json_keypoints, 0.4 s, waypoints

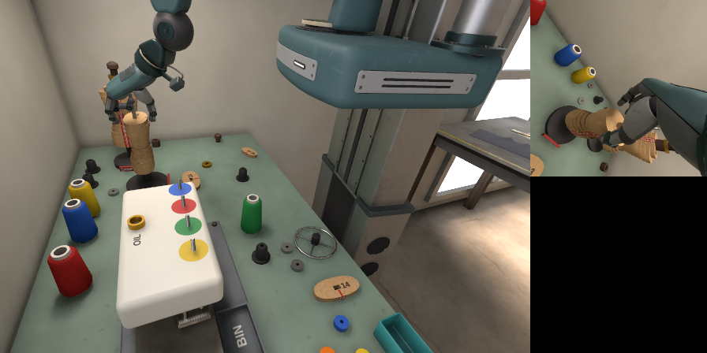R 461 -159 221, 2 -38 -93, 99 12 -2, 43, tips 15 7 125, 15 86 125, 6 44 75. Base. Camera 306 511 478, -22 -81 -54, -97 22 7
{"arm": {"points": [458.3, -113.3, 332.0, 430.0, -162.3, 221.6, 492.5, -155.0, 220.3], "thumb": [14.9, 7.2, 124.7], "index": [15.0, 86.4, 125.4], "middle": [5.7, 43.8, 74.6]}, "base": [0.0, 0.0, 0.000]}

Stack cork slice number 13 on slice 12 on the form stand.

{"arm": {"points": [428.6, -79.6, 281.6, 409.8, -137.8, 174.2, 467.6, -124.4, 173.2], "thumb": [14.9, 9.2, 124.7], "index": [15.0, 84.5, 125.4], "middle": [6.9, 43.8, 74.1]}}
